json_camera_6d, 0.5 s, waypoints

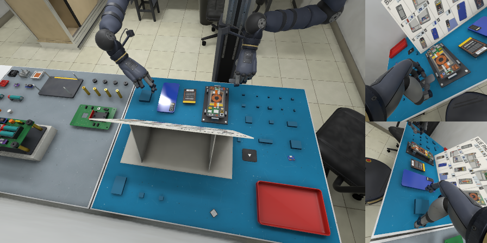R -172 -165 779, 6 49 87, 84 45 -31, 94, tips 15 -8 124, 24 101 126, 6 102 125, -10 40 66, -21 39 60. L 227 -171 752, -2 49 87, 17 -86 48, 9, tips 17 -30 107, 18 -63 108, 6 -45 63, -10 -43 56, -22 -41 51. Base. Camera 649, -5 -49 -87
{"right": {"position": [-0.172, -0.165, 0.779], "rotation": [0.545, -0.745, 0.386, 0.837, 0.449, -0.314], "gripper": 0.094, "thumb": [0.015, -0.008, 0.124], "index": [0.024, 0.101, 0.126], "middle": [0.006, 0.102, 0.125], "ring": [-0.010, 0.040, 0.066], "little": [-0.021, 0.039, 0.060]}, "left": {"position": [0.227, -0.171, 0.752], "rotation": [-0.986, -0.157, 0.064, 0.168, -0.859, 0.484], "gripper": 0.009, "thumb": [0.017, -0.030, 0.107], "index": [0.018, -0.063, 0.108], "middle": [0.006, -0.045, 0.063], "ring": [-0.010, -0.043, 0.056], "little": [-0.022, -0.041, 0.051]}, "base": [0.000, 0.000, 0.000]}

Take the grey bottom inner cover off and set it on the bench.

{"right": {"position": [-0.171, -0.164, 0.778], "rotation": [0.545, -0.745, 0.386, 0.836, 0.449, -0.314], "gripper": 0.094, "thumb": [0.015, -0.009, 0.124], "index": [0.024, 0.102, 0.125], "middle": [0.006, 0.101, 0.126], "ring": [-0.010, 0.041, 0.066], "little": [-0.021, 0.039, 0.060]}, "left": {"position": [0.347, -0.162, 0.759], "rotation": [-0.986, -0.156, 0.065, 0.168, -0.859, 0.483], "gripper": 0.000, "thumb": [0.018, -0.036, 0.104], "index": [0.019, -0.057, 0.105], "middle": [0.006, -0.044, 0.064], "ring": [-0.011, -0.043, 0.056], "little": [-0.022, -0.042, 0.050]}, "base": [0.000, 0.000, -0.001]}
